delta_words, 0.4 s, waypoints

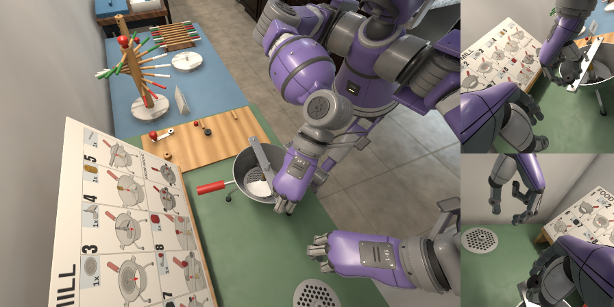R 136 470 187, 0 100 0, -55 0 -83, 19, tips 15 28 124, 24 61 125, 6 64 125, -10 43 56. L 195 440 64, 0 100 0, 97 0 -24, 26, tips 15 -27 125, 23 -67 126, 6 -67 125, -10 -40 66. Base. Camera 1448, 0 83 56, 100 0 0

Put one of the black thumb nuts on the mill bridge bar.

R left 1 down 12 near 1 tipaway 1 close 15t501511497i499495498m500495498r500500500 L right 0 open 1t500500500i500500500m500500500r500500499
